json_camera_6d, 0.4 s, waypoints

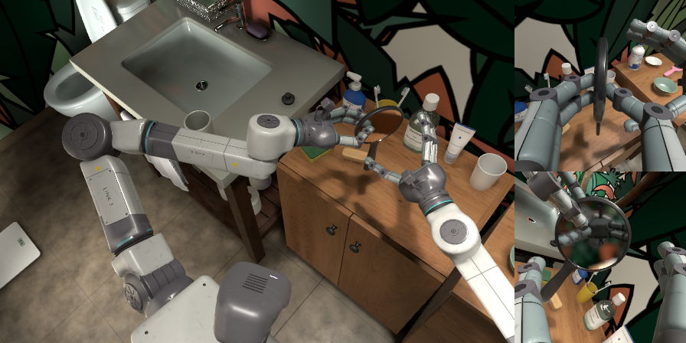R 303 -64 865, -28 -79 55, 62 -58 -52, 126, tips 0 -76 145, 12 74 147, -12 74 147. L 238 -101 879, 94 -12 32, 29 78 -55, 6, tips 0 12 145, 12 -12 146, -12 -11 146. Camera 1092, -12 -54 -83
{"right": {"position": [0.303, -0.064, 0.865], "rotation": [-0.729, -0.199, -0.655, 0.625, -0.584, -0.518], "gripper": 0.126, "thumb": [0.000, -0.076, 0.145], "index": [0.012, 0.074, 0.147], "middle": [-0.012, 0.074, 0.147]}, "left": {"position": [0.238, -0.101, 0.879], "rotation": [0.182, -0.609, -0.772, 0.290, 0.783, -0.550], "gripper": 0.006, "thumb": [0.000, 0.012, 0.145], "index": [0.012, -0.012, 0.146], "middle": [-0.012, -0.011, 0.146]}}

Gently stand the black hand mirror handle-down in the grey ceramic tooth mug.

{"right": {"position": [0.309, -0.045, 0.852], "rotation": [-0.729, -0.199, -0.655, 0.624, -0.586, -0.517], "gripper": 0.126, "thumb": [0.000, -0.076, 0.145], "index": [0.012, 0.074, 0.147], "middle": [-0.012, 0.074, 0.147]}, "left": {"position": [0.151, -0.136, 0.888], "rotation": [0.188, -0.605, -0.774, 0.285, 0.787, -0.547], "gripper": 0.000, "thumb": [0.000, -0.006, 0.136], "index": [0.012, 0.003, 0.140], "middle": [-0.012, 0.003, 0.140]}}
